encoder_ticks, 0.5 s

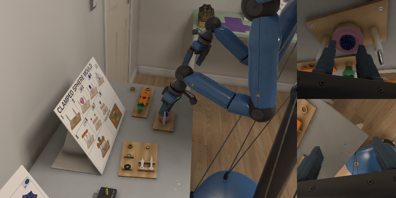R joints -24 1 124 0 -107 -143, 442 -54 973, 28 13 -95, -20 -96 -19, 94. L joints 6 -21 123 1 -83 -1, 370 245 861, 32 2 -95, -9 100 0, 39. Torso joints 732. Base. Camera -255 1157 1623, 52 -66 -54, -76 -65 6
1775,2064,3454,2049,830,421,94,2119,1805,3449,2055,1100,2033,39,732,0,0,2048

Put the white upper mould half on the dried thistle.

1775,2064,3454,2049,830,421,94,2120,1809,3484,2054,1062,2035,39,732,0,0,2048
